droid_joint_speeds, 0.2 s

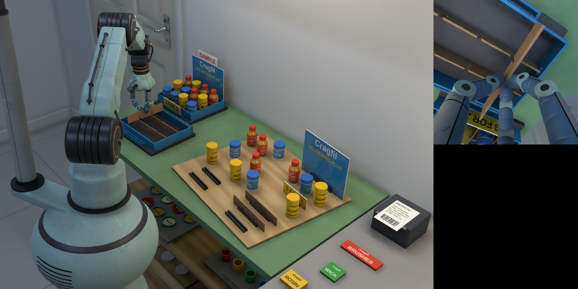R joints -26 56 66 -3 58 -42, 564 270 84, -5 -4 -100, 35 93 -5, 1, tips 0 -9 147, 7 4 146, -6 4 146. Torso joints 323. Base. Camera -823 -794 1064, 73 40 -55, 48 -88 0

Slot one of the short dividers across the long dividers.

[0.00, 0.06, -0.04, 0.00, -0.02, 0.00, 1.00, 0.000, 0.000, 0.000, 0.000, 0.000, 0.000, 0.000, 0.000, 0.000, 0.000, 0.000, 0.000, 0.00]
